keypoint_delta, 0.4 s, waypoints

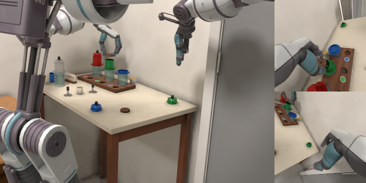R 201 316 1499, -1 100 0, 25 1 97, 50, tips 21 10 153, 21 106 155, 9 54 93. L -139 398 1988, 0 100 -1, -100 0 1, 37, tips 21 -25 153, 34 -83 155, 8 -82 155. Base. Camera 581, 1 30 95, 100 -4 0

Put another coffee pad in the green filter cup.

R500500500499500495501500504t500500500i500500500m500500500 L500507499515500500485500501t500494499i500504499m500503499 B500500500
